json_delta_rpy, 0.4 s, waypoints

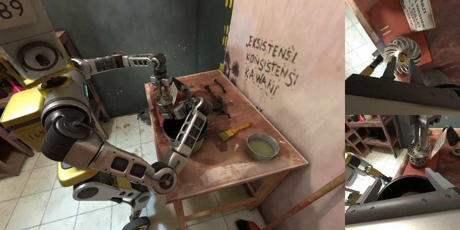R 427 -51 966, -26 79 -55, 95 31 0, 110. L 456 139 930, 0 0 -100, 62 -78 0, 31. Base. Camera 212 -584 1474, 26 68 -69, 89 -44 -9

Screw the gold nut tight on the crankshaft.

{"left": {"position": {"x": -0.4, "y": -0.6, "z": -15.5}, "rotation": {"roll": -0.1, "pitch": 0.0, "yaw": -0.1}}, "base": {"forward": 0.0, "left": -0.1, "turn_left": 0.0}}
